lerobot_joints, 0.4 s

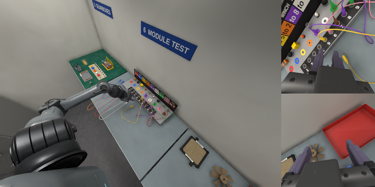R joints -6 -3 20 133 16 -78 -14, 454 -430 225, 68 -30 -67, -41 -91 0, 94. L joints -25 53 19 115 -53 -26 15, 435 427 122, 59 -15 -79, -75 -45 -48, 25. Torso joints 477. Base. Head 50 55. Camera 206 56 800, 37 45 -82, 77 -64 0
{"right_j1.pos": -6.3, "right_j2.pos": -3.0, "right_j3.pos": 20.0, "right_j4.pos": 133.1, "right_j5.pos": 15.8, "right_j6.pos": -77.9, "right_j7.pos": -13.5, "right_grip.pos": 100, "left_j1.pos": -25.3, "left_j2.pos": 53.0, "left_j3.pos": 19.0, "left_j4.pos": 115.3, "left_j5.pos": -52.9, "left_j6.pos": -25.5, "left_j7.pos": 15.0, "left_grip.pos": 27, "t1.pos": 476.6, "forward.pos": 0.0, "left.pos": 0.0, "turn_left.pos": 0.0, "pan.pos": 50.5, "tilt.pos": 54.8}

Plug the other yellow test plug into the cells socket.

{"right_j1.pos": -6.3, "right_j2.pos": -2.9, "right_j3.pos": 20.0, "right_j4.pos": 133.0, "right_j5.pos": 15.8, "right_j6.pos": -77.8, "right_j7.pos": -13.5, "right_grip.pos": 100, "left_j1.pos": -41.2, "left_j2.pos": 50.7, "left_j3.pos": 25.7, "left_j4.pos": 120.3, "left_j5.pos": -38.6, "left_j6.pos": -20.5, "left_j7.pos": -28.9, "left_grip.pos": 27, "t1.pos": 476.8, "forward.pos": 0.0, "left.pos": 0.0, "turn_left.pos": 0.0, "pan.pos": 50.4, "tilt.pos": 54.8}
